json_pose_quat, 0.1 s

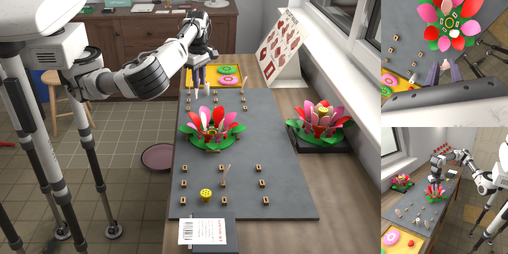R 613 108 194, 2 -1 -100, -61 -79 0, 25. Base. Camera 628 -945 733, -4 82 -57, 100 3 -3
{"arm": {"position": [0.613, 0.108, 0.194], "rotation": [0.004, 0.946, -0.324, 0.011], "gripper": 0.025}, "base": [0.000, 0.000, 0.000]}

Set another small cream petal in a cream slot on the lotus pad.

{"arm": {"position": [0.631, 0.056, 0.195], "rotation": [0.014, 0.875, -0.483, 0.016], "gripper": 0.022}}
